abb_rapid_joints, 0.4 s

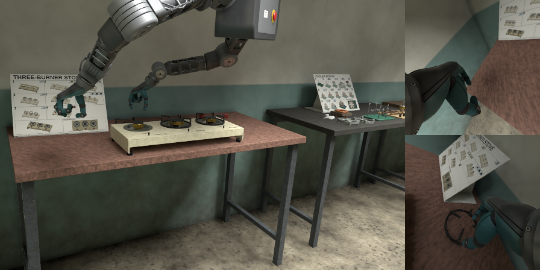R joints 33 31 -57 77 24 -46 36, 596 -168 115, 0 0 -100, 98 20 0, 37, tips 15 11 124, 15 83 126, 6 43 74, -10 40 66. L joints 28 70 -62 106 21 -53 82, 487 399 177, 1 -1 -100, -92 -39 0, 18, tips 17 -24 106, 17 -71 107, 6 -43 74, -10 -40 66. Torso joints 588. Base. Camera -439 1311 490, 39 -88 -27, -90 -42 6
T_ROB_R: MoveAbsJ [33.0,30.6,-56.6,77.5,23.6,-45.6,36.3], vmax, fine, tool0;
T_ROB_R: g_MoveTo 37.0;
T_ROB_R: Set_thumb [15.2,10.8,124.5];
T_ROB_R: Set_index [15.1,82.5,125.7];
T_ROB_R: Set_middle [6.3,43.1,73.8];
T_ROB_R: Set_ring [-10.1,40.1,65.6];
T_ROB_L: MoveAbsJ [28.0,70.0,-62.1,106.4,20.9,-52.7,81.9], vmax, fine, tool0;
T_ROB_L: g_MoveTo 18.4;
T_ROB_L: Set_thumb [16.7,-23.6,106.3];
T_ROB_L: Set_index [17.2,-70.7,107.1];
T_ROB_L: Set_middle [6.0,-43.4,74.2];
T_ROB_L: Set_ring [-9.8,-40.2,65.8];
Set_torso [588.2];
Set_base [0.0,0.0,0.0];

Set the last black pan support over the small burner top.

T_ROB_R: MoveAbsJ [32.8,28.0,-57.0,71.5,22.7,-41.6,35.4], vmax, fine, tool0;
T_ROB_R: g_MoveTo 36.9;
T_ROB_R: Set_thumb [15.5,11.0,124.5];
T_ROB_R: Set_index [15.1,82.7,125.7];
T_ROB_R: Set_middle [6.3,43.4,73.6];
T_ROB_R: Set_ring [-10.2,39.9,65.4];
T_ROB_L: MoveAbsJ [28.0,70.1,-62.1,106.4,21.0,-52.7,81.8], vmax, fine, tool0;
T_ROB_L: g_MoveTo 18.6;
T_ROB_L: Set_thumb [16.7,-23.5,106.3];
T_ROB_L: Set_index [17.2,-70.8,107.2];
T_ROB_L: Set_middle [6.2,-43.2,73.5];
T_ROB_L: Set_ring [-9.8,-40.2,65.9];
Set_base [-0.1,0.0,0.0];
